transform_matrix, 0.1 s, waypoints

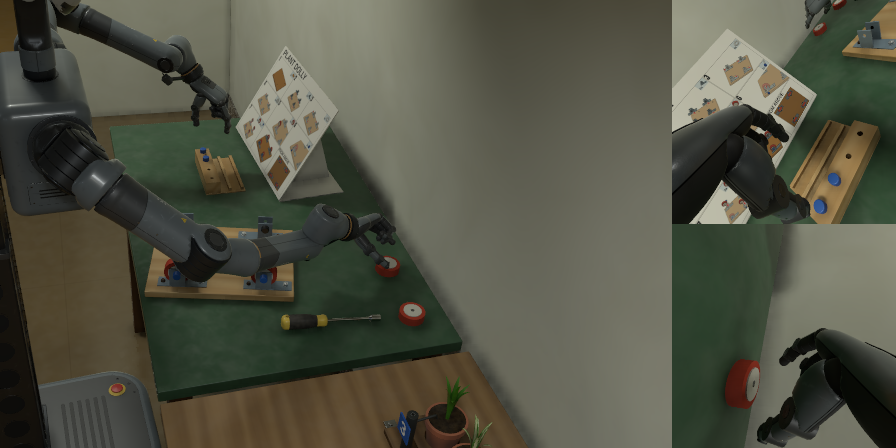R 789 -180 865, 67 -42 -61, 60 79 12, 51, tips 17 1 124, 28 92 125, 6 44 74, -13 40 67. L 487 375 944, 1 1 -100, -86 51 0, 49, tips 17 -1 123, 28 -91 125, 6 -44 75, -13 -40 66. Base. Camera 21 -1522 2022, 34 74 -58, 93 -36 9
right matrix: -0.432 0.605 0.669 0.789 0.453 0.787 -0.419 -0.180 -0.780 0.123 -0.614 0.865; gripper: 0.051; thumb: 0.017 0.001 0.124; index: 0.028 0.092 0.125; middle: 0.006 0.044 0.074; ring: -0.013 0.040 0.067
left matrix: -0.505 -0.863 0.007 0.487 -0.863 0.505 0.010 0.375 -0.012 0.000 -1.000 0.944; gripper: 0.049; thumb: 0.017 -0.001 0.123; index: 0.028 -0.091 0.125; middle: 0.006 -0.044 0.075; ring: -0.013 -0.040 0.066
base: 0.000 0.000 0.000

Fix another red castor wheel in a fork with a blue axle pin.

right matrix: -0.432 0.605 0.669 0.791 0.454 0.787 -0.419 -0.177 -0.779 0.123 -0.614 0.844; index: 0.027 0.092 0.125
left matrix: -0.507 -0.862 0.006 0.487 -0.862 0.507 0.007 0.375 -0.009 -0.001 -1.000 0.944; gripper: 0.050; thumb: 0.016 -0.001 0.123; index: 0.027 -0.091 0.125; middle: 0.006 -0.044 0.074
